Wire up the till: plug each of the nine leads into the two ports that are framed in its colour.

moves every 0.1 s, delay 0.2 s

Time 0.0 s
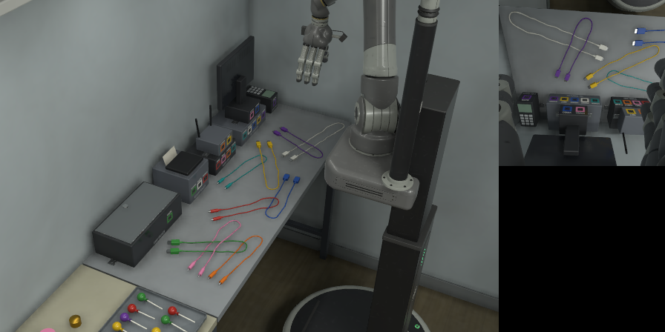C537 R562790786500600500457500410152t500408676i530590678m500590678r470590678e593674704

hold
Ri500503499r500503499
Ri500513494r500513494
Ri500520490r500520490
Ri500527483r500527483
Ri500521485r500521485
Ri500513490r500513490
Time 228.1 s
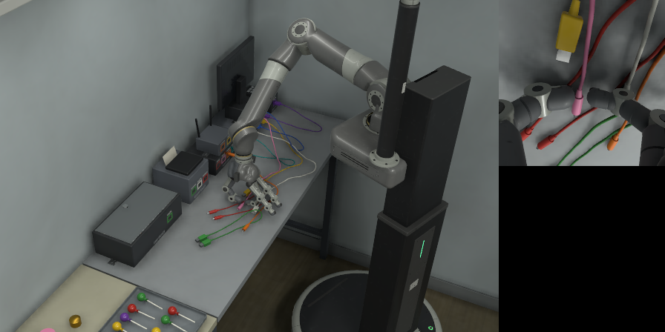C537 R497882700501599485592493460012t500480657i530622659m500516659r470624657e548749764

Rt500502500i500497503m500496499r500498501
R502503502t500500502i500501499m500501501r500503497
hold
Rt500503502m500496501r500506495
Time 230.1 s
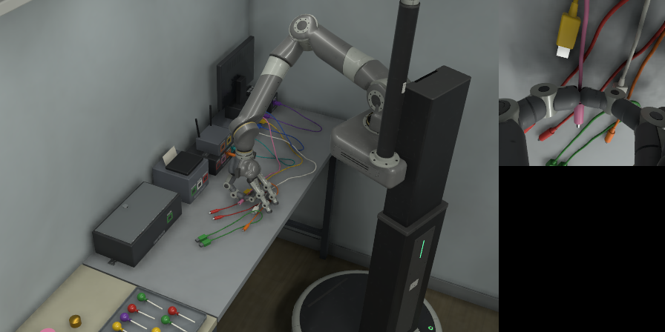C537 R497878701501599485592493461000t500486657i530607670m500507660r470606671e549745765

hold
R500499501500501500500i500495502r500495503
R500494505498504501500
R500488509497508502500
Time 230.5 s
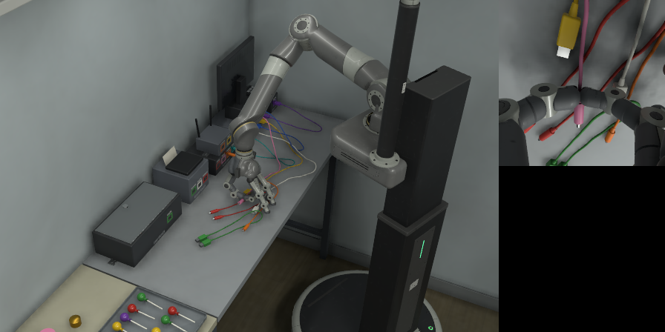C537 R497878701501599485592493461000t500486657i530598675m500507660r470599675e550745765

R500481517495514504500
R500476523494521505500e539490524
R499476531496527505500e541488522
R499480535498531504500e535485515
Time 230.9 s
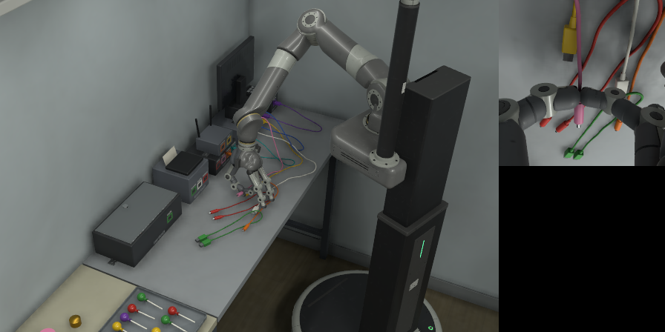C537 R497871706494598480584495446000t500486657i530596676m500507660r470597676e557742770

R498488536500534501500e524486508
R497495536503535499500e513489503
R497500538504535497500e505493500
R496502538504535495500e499496498
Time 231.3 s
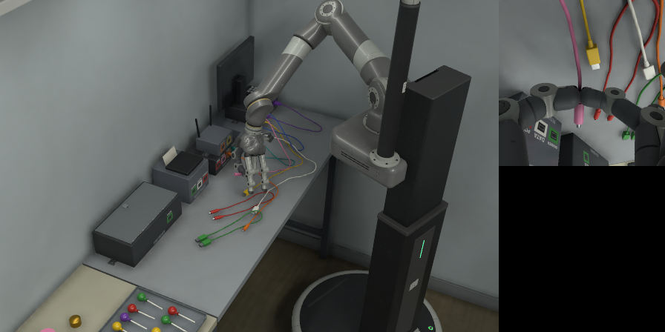C537 R496864722481597485550496413000t500486657i530596676m500507660r470597676e572736776

R495507538503535492500e492503497
R494513536503533490500e487509497
R492518532502528489500
R493519527500523489500
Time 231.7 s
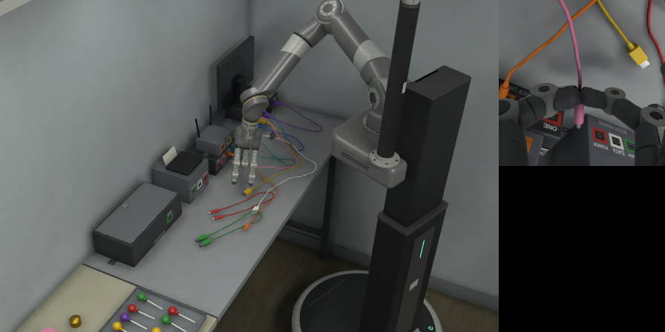C537 R494866739486599499498499400000t500486657i530596676m500507660r470597676e572735776

R495517519499516491500
R496512512499509494500
R498507505500504497500
hold
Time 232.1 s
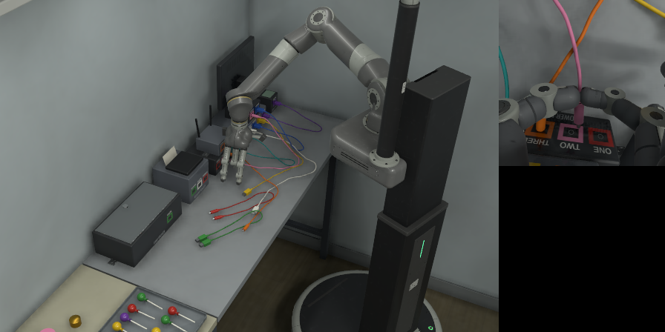C537 R492874749501600501468501405000t500486657i530596676m500507660r470597676e565743775

hold
hold
hold
R498500502
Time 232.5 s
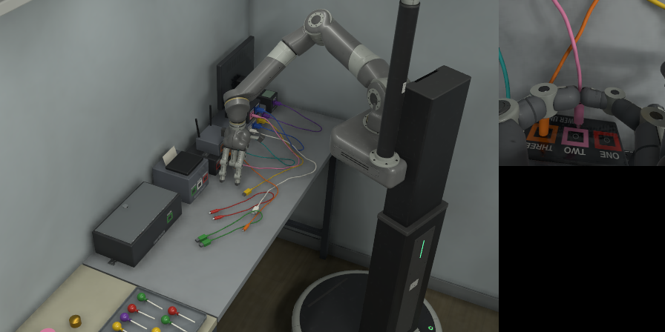C537 R492875750503600501466502406000t500486657i530596676m500507660r470597676e563744774

R496500503501500500500
R495500504
R494500504
hold
hold
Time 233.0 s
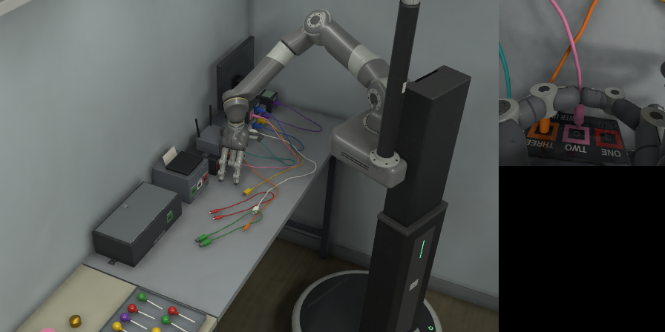C537 R491875751503600502466503406000t500486657i530596676m500507660r470597676e562744774

R499501500500500500500
hold
hold
R499500501
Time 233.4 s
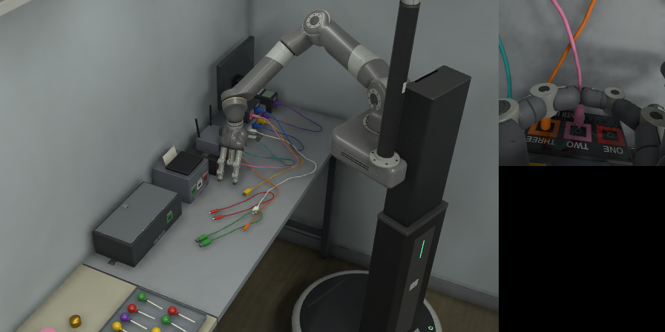C537 R490875752503600502466503406000t500486657i530596676m500507660r470597676e562745773

R498500501
R497500502
R496501502
R495501502
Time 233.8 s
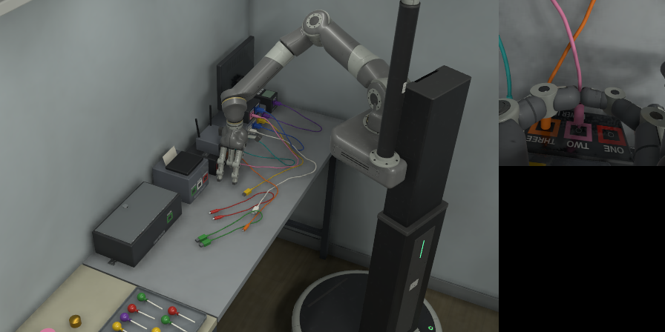C537 R489875752503600502465503406000t500486657i530596676m500507660r470597676e561745773

R494500503
R495500502
R496501502
R497501501499499500500
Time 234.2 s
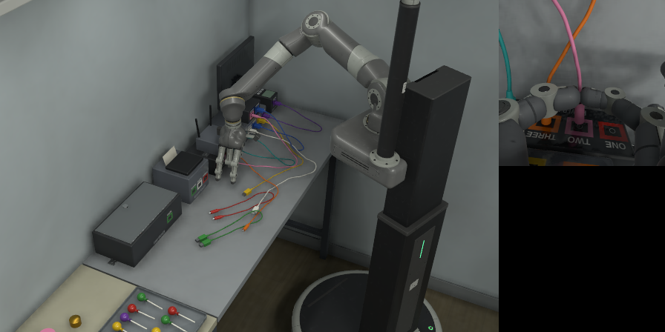C537 R488875753503600502465503406000t500486657i530596676m500507660r470597676e561745773

hold
hold
R497500500500500501500
R496499499500501502500t500503499i500499501m500494497r500501499
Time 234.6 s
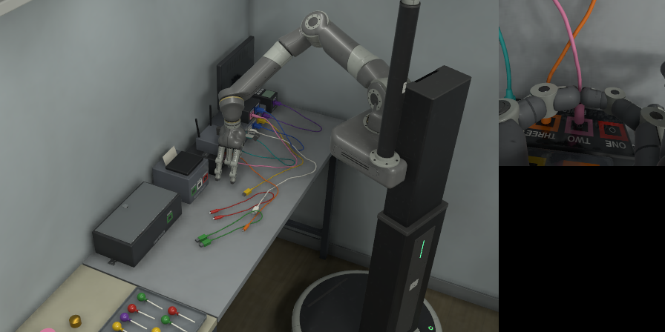C537 R488875753504600502466503406000t500486657i530596676m500507660r470597676e560746773

R496497498501501503500i500499500m500495497e505500503
R496496497501501505500i500501499m500495498e506497503
R496496498502502506500t500503499i500504498r500502499e505495502
R495497500503503507500i500506498m500496498r500503498
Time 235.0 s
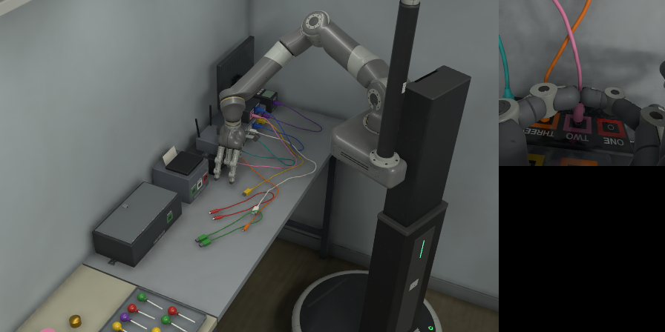C537 R487874752501600503464503407000t500486658i530595676m500507660r470597675e561745773

R493498502502502506500i500506497r500504497
R492499504501501504500i500505498r500505497
R492498505i500504498r500505498
R492498504i500503498r500504498
